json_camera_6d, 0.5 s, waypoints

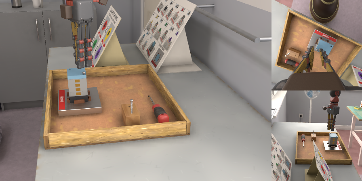R -161 -92 1044, 0 92 39, -61 -31 73, 22. Base. Camera 494, 0 -92 -40
{"arm": {"position": [-0.161, -0.092, 1.044], "rotation": [-0.792, 0.243, -0.559, -0.610, -0.311, 0.729], "gripper": 0.022}, "base": [0.000, 0.000, 0.000]}

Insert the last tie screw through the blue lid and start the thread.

{"arm": {"position": [-0.122, -0.086, 1.018], "rotation": [0.016, 0.397, -0.918, -1.000, -0.001, -0.017], "gripper": 0.022}, "base": [0.000, 0.000, 0.000]}
